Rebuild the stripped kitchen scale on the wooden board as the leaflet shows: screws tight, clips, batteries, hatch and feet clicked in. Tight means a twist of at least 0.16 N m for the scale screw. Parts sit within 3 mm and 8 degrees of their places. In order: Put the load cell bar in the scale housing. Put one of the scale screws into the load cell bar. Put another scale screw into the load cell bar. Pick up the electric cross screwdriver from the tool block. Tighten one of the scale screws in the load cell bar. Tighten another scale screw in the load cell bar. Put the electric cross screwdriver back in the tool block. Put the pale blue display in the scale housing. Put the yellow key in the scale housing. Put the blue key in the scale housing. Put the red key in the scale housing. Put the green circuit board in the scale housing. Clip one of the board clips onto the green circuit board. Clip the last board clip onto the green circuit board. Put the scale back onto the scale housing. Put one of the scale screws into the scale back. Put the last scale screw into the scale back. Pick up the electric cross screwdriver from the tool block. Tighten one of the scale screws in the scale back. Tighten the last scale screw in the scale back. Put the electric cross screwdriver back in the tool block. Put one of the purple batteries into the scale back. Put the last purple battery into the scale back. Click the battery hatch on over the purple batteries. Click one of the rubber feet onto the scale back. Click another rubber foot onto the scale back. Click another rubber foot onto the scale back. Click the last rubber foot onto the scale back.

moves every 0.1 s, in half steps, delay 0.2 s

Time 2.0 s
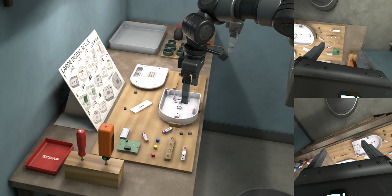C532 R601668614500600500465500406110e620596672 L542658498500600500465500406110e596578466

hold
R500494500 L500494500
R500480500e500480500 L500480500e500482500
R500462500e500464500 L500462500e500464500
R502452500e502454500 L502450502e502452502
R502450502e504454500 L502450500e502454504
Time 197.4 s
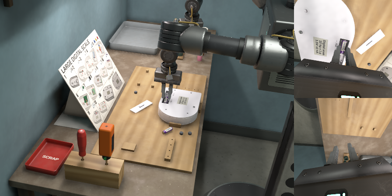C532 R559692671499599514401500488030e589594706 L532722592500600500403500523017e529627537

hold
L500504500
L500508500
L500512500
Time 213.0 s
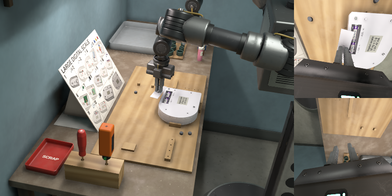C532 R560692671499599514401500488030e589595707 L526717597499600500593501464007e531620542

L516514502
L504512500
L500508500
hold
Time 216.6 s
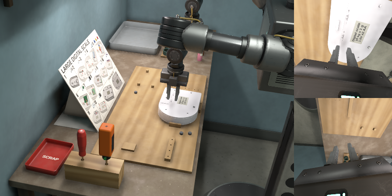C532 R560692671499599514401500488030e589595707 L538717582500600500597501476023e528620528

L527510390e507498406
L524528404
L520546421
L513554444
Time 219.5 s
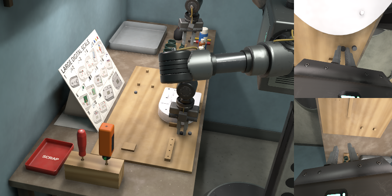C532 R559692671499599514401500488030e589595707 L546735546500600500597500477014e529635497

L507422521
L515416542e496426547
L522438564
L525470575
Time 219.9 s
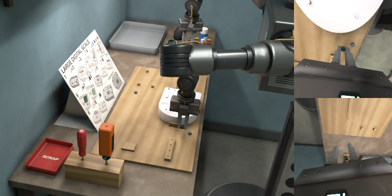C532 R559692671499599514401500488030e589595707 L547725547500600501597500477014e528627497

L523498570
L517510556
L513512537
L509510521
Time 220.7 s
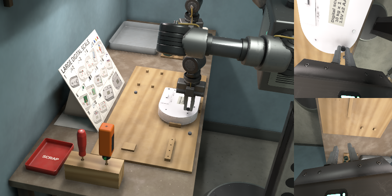C532 R560692671499599514401500488030e589594706 L554720567500600500597500477014e527623521

hold
hold
hold
L500504500
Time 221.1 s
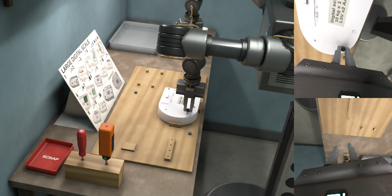C532 R559692671499599514401500488030e589594706 L553721567500600500597500477014e527624520

L498512500
L498518500
L500518500
L500512500
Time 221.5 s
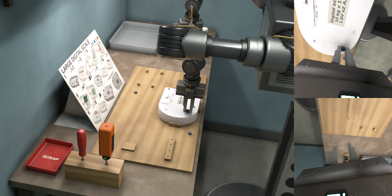C532 R560692671499599514401500488030e589594707 L553722567500600500597500477014e527625520

hold
hold
L498504500
L498500500500500500514
L498500500500500500506
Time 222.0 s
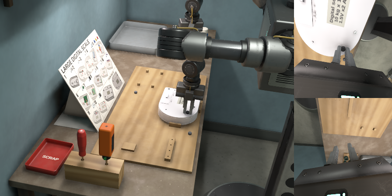C532 R560692671499599514401500488030e589594706 L553724567500600500597500477014e527626520

hold
hold
hold
hold
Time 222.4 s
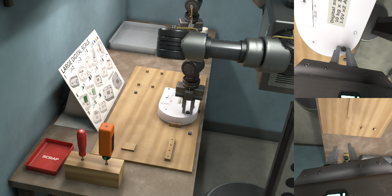C532 R559692671499599514401500488030e589594707 L553724567500600500597500477020e527626520

hold
hold
L500488500
L501476496500500500503
L503472477
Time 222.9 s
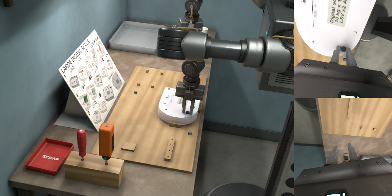C532 R559692671499599514401500488030e589594707 L553724567500600500597500477020e527626520

L505476457e504474463
L504484435e505478443
L505498423500502500500
L505528427
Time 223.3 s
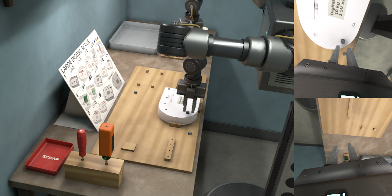C532 R560692671499599514401500488030e589594707 L554718561500600500597500477023e527622516

L505554441
L503554461
L501536478
L501522490
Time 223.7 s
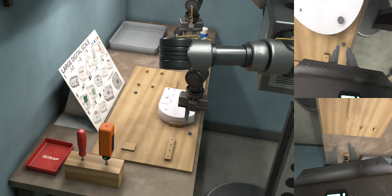C532 R560692671499599514401500488030e589594707 L555725547500600500597500476023e528626502

L502514498
hold
L500502500
hold
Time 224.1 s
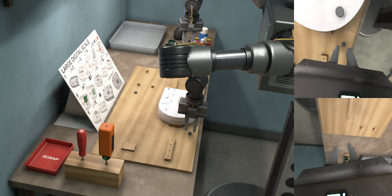C532 R560692671499599514401500488030e589594707 L555730545500600500597500476023e528632499

hold
hold
L502512504
L503522508
L501526506
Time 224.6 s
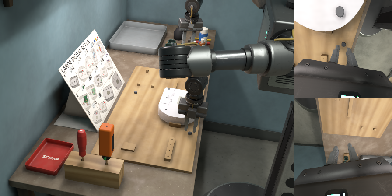C532 R560692671499599514401500488030e589594707 L555730545500600500597500476023e528632499

L498522502
L500514500
hold
hold
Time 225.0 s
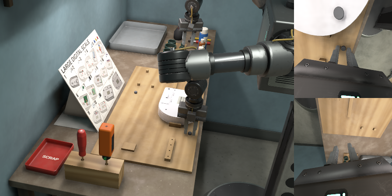C532 R559692671499599514401500488030e589594706 L555735546500600500597500476023e528636500

L500498500500500500477
hold
L500500500
hold
hold
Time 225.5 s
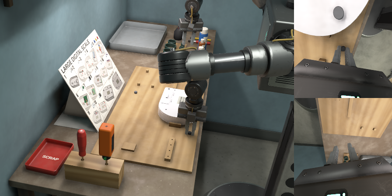C532 R559692671499599514401500488030e589594706 L555735546500600500597500476014e528637500

hold
L500474500
L498448502
L484428518e498426514
L468422536e501422524
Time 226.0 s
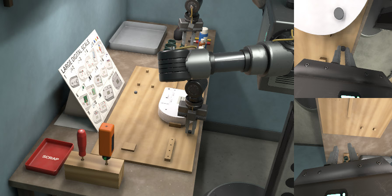C532 R559692671499599514401500488030e589594707 L555732546500600500597500476014e528635500

L449438557e500440530
L438462568e499466540
L432482573e496482549
L436500570
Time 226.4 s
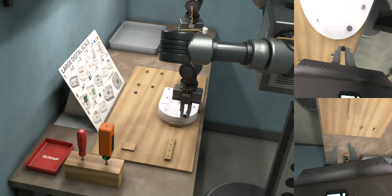C532 R560692671499599514401500488030e589595706 L547718555500600500597500476014e528621504

L445508559
L458512548
L472512532
L482512518
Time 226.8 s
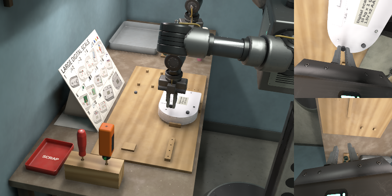C532 R559692671499599514401500488030e589594706 L534718569501600500597499476014e527620515

L491512507
L498512502
hold
hold
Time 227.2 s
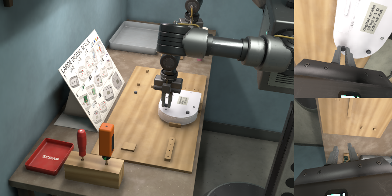C532 R559692671499599514401500488030e589594706 L531720572500600500597500476014e527622519

hold
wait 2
L500506498
L500512500
L500516500
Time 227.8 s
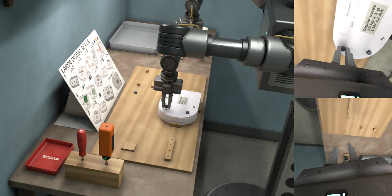C532 R559692671499599514401500488030e589594706 L531721572500600500597500476014e527623519

L500518500
hold
L500510500
hold
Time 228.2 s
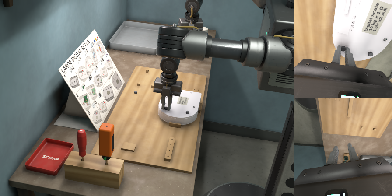C532 R560692671499599514401500488030e589594706 L531724572500600500597500476014e527625519

hold
L500504502
L500500502500500500514
L500500502500500500506
hold
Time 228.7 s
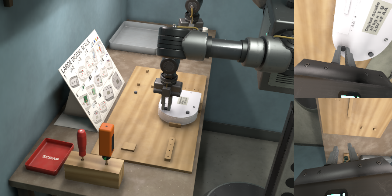C532 R560692671499599514401500488030e589594707 L531724572500600500597500476014e527625519

hold
hold
hold
hold
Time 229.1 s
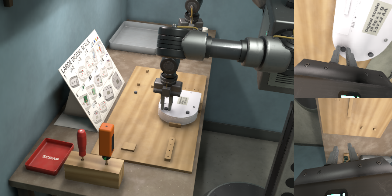C532 R560692671499599514401500488030e589594707 L531724573500600500597500476020e527625520

hold
R499516476498502500493 L500488500
R496534450496506500500 L499474494500500500510
R493552426494508499500 L497466472498504500500
R491564410492510499500 L491464445498508500500
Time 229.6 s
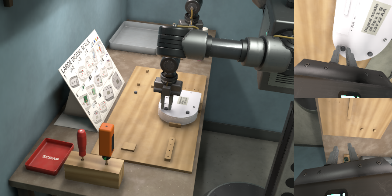C532 R559694668499599513401500489029e587595706 L531722573500600500597500476020e527625520

R492572404492512499500 L486456419496512500500
R490574404490512501500e438558437 L484448401494514501500e516448417
R492576406490510501500 L485446393494516503500e523444410
R493576410492510501500 L485448393494516503500e529452408
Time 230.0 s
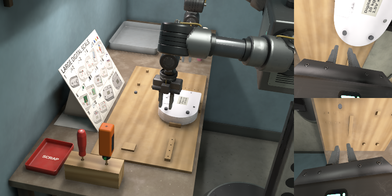C532 R557708650501600508400501497023e574605695 L529714560499600498595500470030e528618510

R494570420492510501500 L485452395492516501500
R494558434492508501500 L483454395492516501500
R495542456 L483458395492516503500
R499526474496502502500 L483460395492516503500
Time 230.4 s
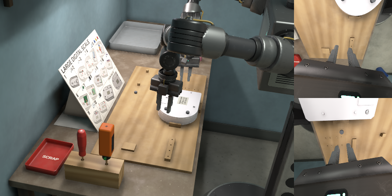C532 R556724631501600502400501504023e563619681 L525703537497600494591500459030e533608490

R501516490498502502500 L483464399494516503500
R502512498 L486468405494514503500e548476432
L489478427494510503500e539470455
L492486453496506500500e525478475
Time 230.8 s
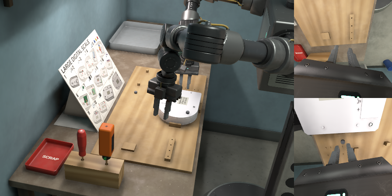C532 R555729627500600500400500506023e561625677 L522695515493599490586501448030e543603471

L495492478
hold
hold
hold
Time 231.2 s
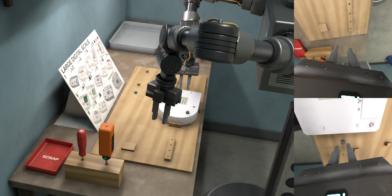C532 R555730627500600500400500506023e561626677 L520692506493599489583500445030e549599464

hold
R500512496 L500500500
R497524492
R499526492
R500522496
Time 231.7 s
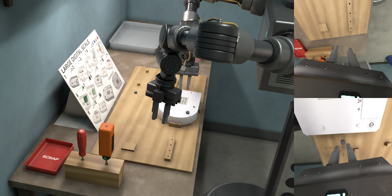C532 R555730626500600500400500506023e560627677 L520692506493599488584500445030e549599464

R500514498
hold
hold
R500498500500500500477
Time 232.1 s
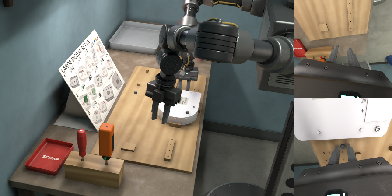C532 R555735625500600500400500506023e560631675 L520692506493599488584500445030e549599464

hold
hold
hold
hold
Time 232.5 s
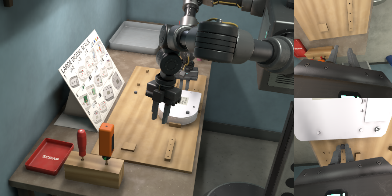C532 R555735625500600500400500506014e560631675 L520692506493599488584500445030e549599464

hold
R500474500
R501446496
R511418476
R522410453
R529440438e489450445
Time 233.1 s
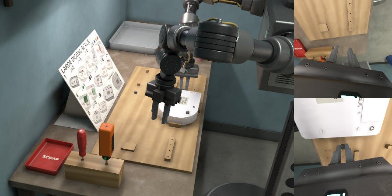C532 R555730625500600500400500506013e560626675 L520692506493599488584500445030e549599464

R530484436
R522508449
R512514470
R505514489
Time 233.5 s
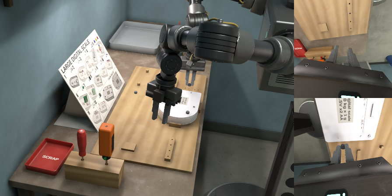C532 R560718614500600500400500506013e558617666 L520692506493599488584500445030e549599464

R502512498
R502506500
hold
hold
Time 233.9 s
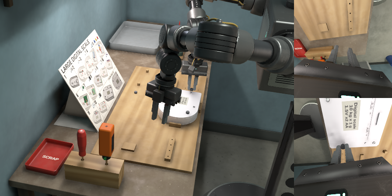C532 R562720610500600500400500506013e557620661 L520692506493599488584500445030e549599464

hold
hold
R500506500
R498512500
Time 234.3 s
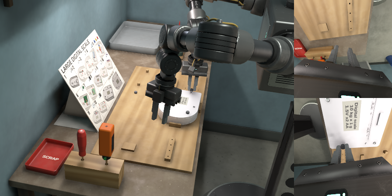C532 R562721609500600500400500506013e557620661 L520692506493599488584500445030e549599464

R498518500
R498518500
R500512500
hold
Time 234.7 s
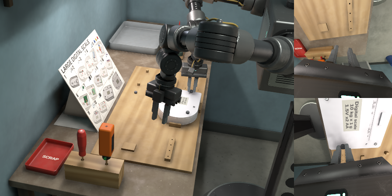C532 R562723609500600500400500506013e556622661 L520692506493599488584500445030e549599464

hold
L498502500500502500500
hold
L500500500
